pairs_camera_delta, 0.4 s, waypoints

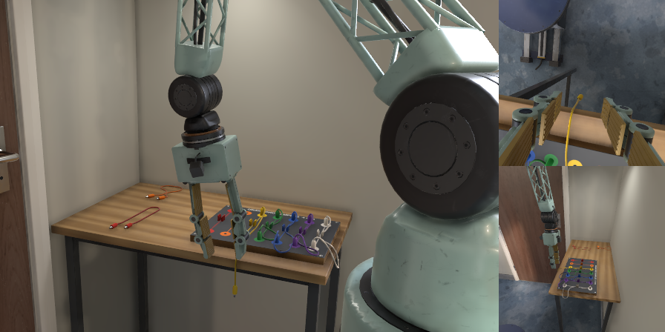R -57 176 1059, 15 95 26, -93 4 37, 64. Base. Camera 1284, 3 -97 -25

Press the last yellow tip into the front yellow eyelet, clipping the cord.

position x=+5 y=+38 z=+1 rotation rx=+3.8 ry=+0.5 rz=-1.1 grip=-34 | base forward=+0 left=+0 turn_left=+0.0
